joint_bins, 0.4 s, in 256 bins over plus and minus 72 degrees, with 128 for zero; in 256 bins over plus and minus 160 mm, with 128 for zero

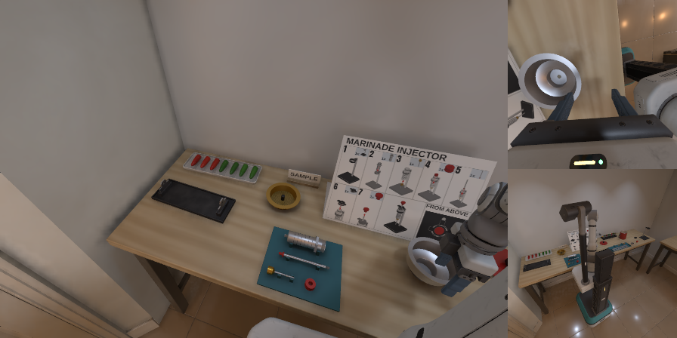R joints 33 9 130 -6 49 71, 340 -200 145, -15 0 -99, -97 17 15, 72. Torso joints 516. Base. Head 16 43. Camera 3 172 693, 70 20 -68, 27 -96 0

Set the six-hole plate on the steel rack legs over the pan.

152 138 114 130 130 109 166 128 128 128 128 128 128
